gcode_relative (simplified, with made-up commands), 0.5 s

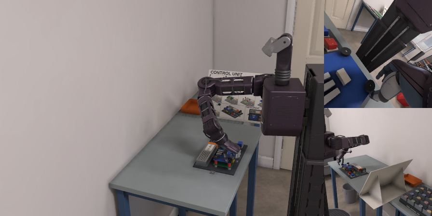R 250 46 64, 1 0 -100, -100 1 -1, 19, tips 11 16 104, 13 60 105, 6 36 63, -8 34 55, -18 33 50. Base. Camera 288 1503 992, 17 -90 -41, -98 -17 -5

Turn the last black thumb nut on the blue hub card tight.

G91 G1 X12.4 Y-24.0 Z-0.1 A0.0 B0.0 C0.0 S14.1
M100 (thumb) 3.0 3.5 -0.8
